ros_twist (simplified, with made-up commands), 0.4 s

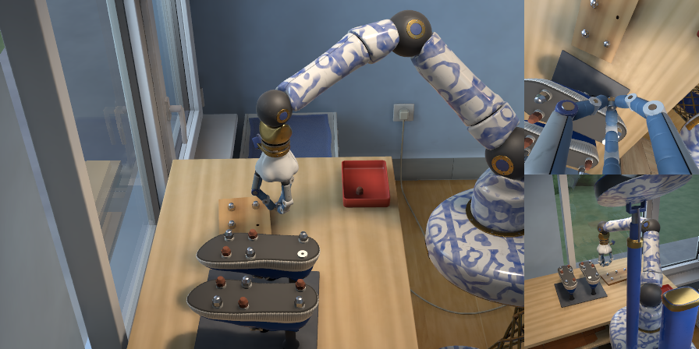R 561 38 197, 1 0 -100, -100 1 -1, 12, tips 0 -15 146, 12 7 145, -12 7 145. Base. Camera 473 1354 1278, 7 -80 -60, -100 -5 -6

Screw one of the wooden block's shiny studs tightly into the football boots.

twist: {linear: {x: -0.094, y: 0.211, z: 0.033}, angular: {x: 0.02, y: 0.00, z: 0.27}}
gripper: {position: 0.000}
thumb: {thumb_x: 0.000, thumb_y: 0.000, thumb_z: 0.000}
index: {index_x: 0.000, index_y: 0.000, index_z: 0.000}
middle: {middle_x: 0.000, middle_y: 0.000, middle_z: 0.000}
cmd_vel: {linear: {x: 0.000, y: 0.000}, angular: {z: 0.000}}
